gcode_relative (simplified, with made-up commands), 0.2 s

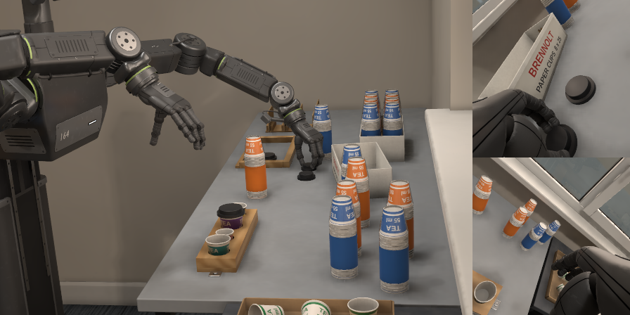R 471 -203 275, 0 0 -100, 100 0 0, 81, tips 13 -10 103, 18 89 104, 3 90 105, -11 90 102, -24 88 86. L 513 503 18, 0 0 -100, -91 41 0, 28, tips 13 -19 104, 20 -60 105, 6 -60 105, -8 -33 54, -18 -33 48. Base. Camera 1116 -1492 653, -36 89 -28, 93 36 -7

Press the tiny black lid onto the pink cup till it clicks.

T2 G91 G1 X-0.1 Y-0.6 Z2.0 A0.0 B0.0 C0.0 S12.9
T2 M100 (thumb) 0.0 -1.5 0.0
T2 M100 (index) 0.1 1.1 0.1
T2 M100 (ring) 0.0 0.0 -1.4
T2 M100 (little) -0.1 0.0 -0.9
